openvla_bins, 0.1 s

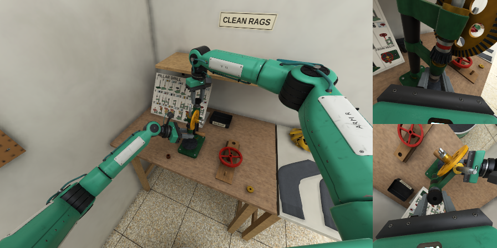R 55 -118 721, 0 74 67, -88 32 -36, 37. L 20 54 769, 87 13 47, 28 64 -71, 27. Head -5 42. Camera 691, 0 -74 -67

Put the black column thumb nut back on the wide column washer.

128 128 128 128 128 128 1 128 128 128 128 128 128 0 128 128
